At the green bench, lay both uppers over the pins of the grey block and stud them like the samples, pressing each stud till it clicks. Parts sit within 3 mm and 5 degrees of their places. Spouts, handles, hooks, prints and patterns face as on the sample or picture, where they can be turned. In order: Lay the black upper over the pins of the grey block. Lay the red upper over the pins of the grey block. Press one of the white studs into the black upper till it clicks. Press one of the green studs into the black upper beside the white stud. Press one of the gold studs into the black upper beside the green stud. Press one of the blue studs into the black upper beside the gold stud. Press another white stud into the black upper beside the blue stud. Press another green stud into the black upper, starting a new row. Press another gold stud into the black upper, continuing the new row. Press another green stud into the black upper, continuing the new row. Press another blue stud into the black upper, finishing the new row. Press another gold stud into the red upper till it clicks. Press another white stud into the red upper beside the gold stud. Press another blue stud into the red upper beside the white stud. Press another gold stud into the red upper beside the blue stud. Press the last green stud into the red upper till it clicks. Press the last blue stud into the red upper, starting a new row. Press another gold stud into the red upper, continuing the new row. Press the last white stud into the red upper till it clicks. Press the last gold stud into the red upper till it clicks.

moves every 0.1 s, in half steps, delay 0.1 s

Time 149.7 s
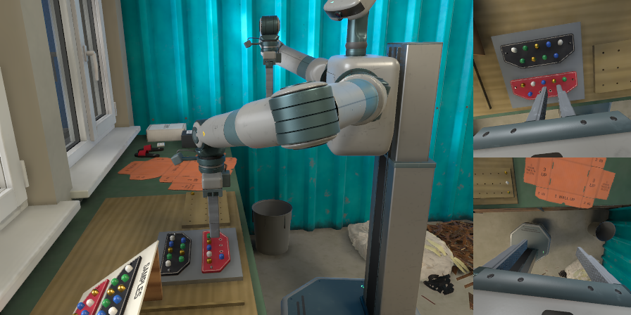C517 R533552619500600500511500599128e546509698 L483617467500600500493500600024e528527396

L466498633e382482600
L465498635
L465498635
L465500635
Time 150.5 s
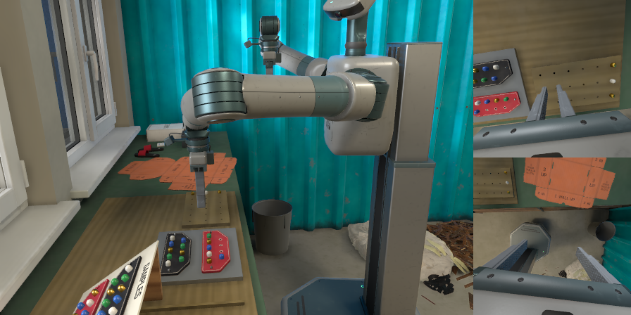C517 R533552619500600500511500599128e546509698 L470617515500600500493500600024e489523437

L464498632
L466498633
L466500633
L466502629e466516624
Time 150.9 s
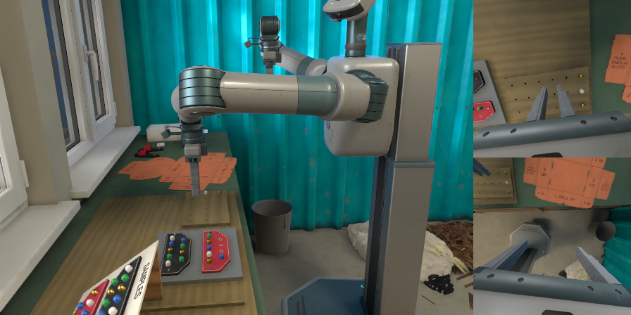C517 R533552619500600500511500599128e546509698 L463617538501600500493500600024e481524459

L471514606e476516605
L481526578
L489534544
L495534518
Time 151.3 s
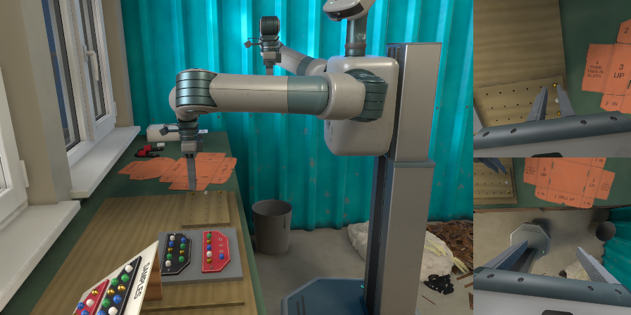C517 R533552619500600500511500599128e546509698 L459620553501600500493501600024e477526473

L499530502
L501522498
L501514498
hold
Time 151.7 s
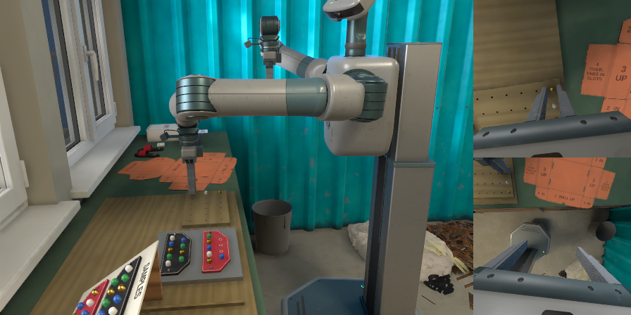C517 R533552619500600500511500599128e546509698 L459625554500600500493500600024e477530475

hold
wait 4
L502498496
L503498495
hold
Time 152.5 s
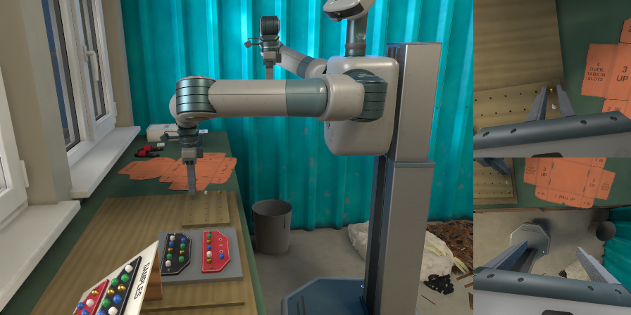C517 R533552619500600500511500599128e546509698 L459626554500600500493500600024e477530475

hold
hold
hold
L501500498500500500476
hold
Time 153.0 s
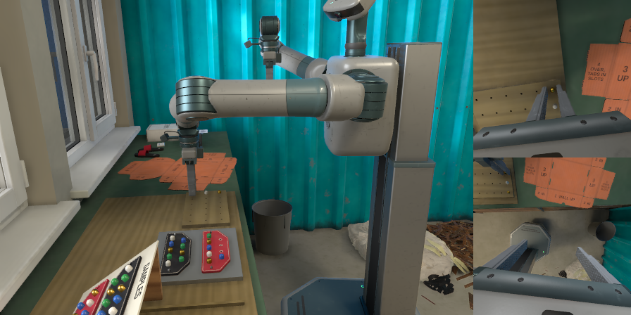C517 R533552619500600500511500599128e546509698 L459626554500600500493500600024e477530475

hold
hold
L503484495
L505460491
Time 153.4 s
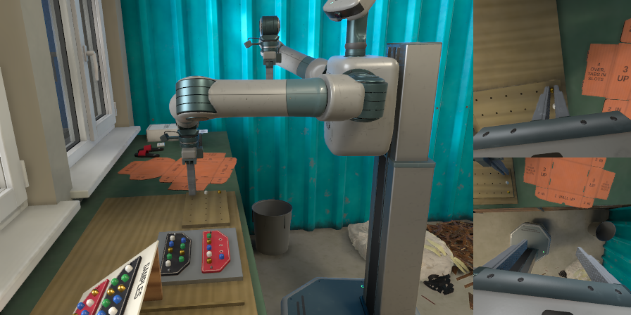C517 R533552619500600500511500599128e546509698 L459626554500600500493500600011e477530475

L510442467
L520444434
L531460399e522468404
L538478376e531478381
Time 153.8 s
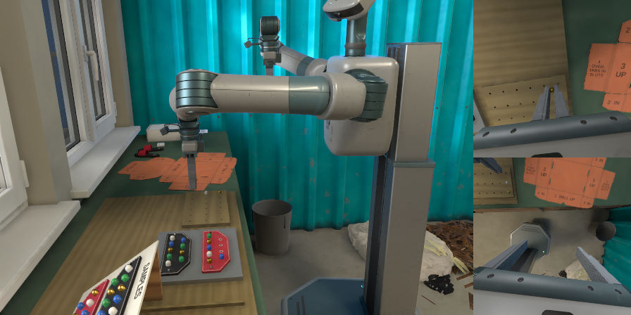C517 R533552619500600500511500599128e546509698 L461617545500600500493500600011e479525465

L541490366e539484374
L543498362e546492373
L544500361
L544498361
